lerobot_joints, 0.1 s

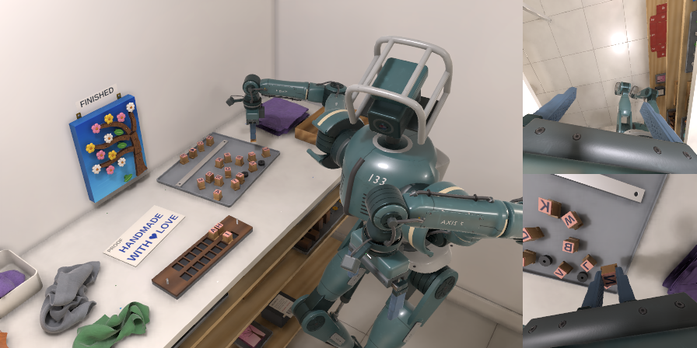R joints 98 131 -92 96 -95 95 -8, 95 -666 894, 0 0 -100, -47 -88 0, 21. L joints -9 129 32 97 132 -101 26, 369 348 1164, 0 0 -100, 0 -100 0, 110. Torso joints 330. Base. Camera 866 832 1927, -38 -71 -59, -88 48 -1
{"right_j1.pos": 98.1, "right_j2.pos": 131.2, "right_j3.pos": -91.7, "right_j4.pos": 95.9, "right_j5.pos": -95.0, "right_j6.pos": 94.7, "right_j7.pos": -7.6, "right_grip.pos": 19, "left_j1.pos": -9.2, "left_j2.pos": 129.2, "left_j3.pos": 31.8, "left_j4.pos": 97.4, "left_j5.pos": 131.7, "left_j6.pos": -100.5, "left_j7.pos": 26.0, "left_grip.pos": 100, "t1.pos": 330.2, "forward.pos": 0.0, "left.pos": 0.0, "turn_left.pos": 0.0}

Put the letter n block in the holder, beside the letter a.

{"right_j1.pos": 98.2, "right_j2.pos": 129.2, "right_j3.pos": -90.8, "right_j4.pos": 105.2, "right_j5.pos": -93.6, "right_j6.pos": 96.5, "right_j7.pos": -1.8, "right_grip.pos": 10, "left_j1.pos": -9.3, "left_j2.pos": 129.2, "left_j3.pos": 31.8, "left_j4.pos": 97.4, "left_j5.pos": 131.7, "left_j6.pos": -100.5, "left_j7.pos": 26.0, "left_grip.pos": 100, "t1.pos": 330.8, "forward.pos": -0.2, "left.pos": 0.0, "turn_left.pos": 0.0}
